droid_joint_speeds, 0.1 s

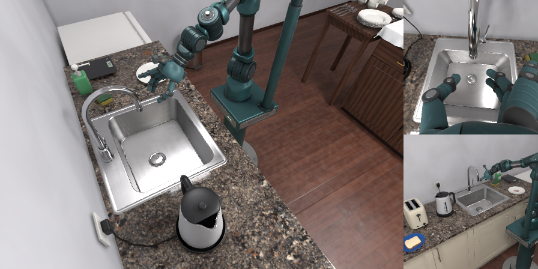R joints -25 1 113 15 21 98, 556 164 1165, 72 8 -69, 10 -99 0, 52, tips 0 -31 145, 35 100 132, 12 39 147, -12 40 147, -35 102 129. Camera 736 875 1822, -29 -54 -79, -88 47 0

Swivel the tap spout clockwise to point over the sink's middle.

[-0.18, -0.32, 0.14, 0.16, 0.28, 0.01, 0.39, 0.000, -0.037, 0.000, 0.000, 0.000, 0.000, 0.000, 0.036, 0.000, 0.000, 0.032, 0.000, 0.000, 0.000, 0.000]
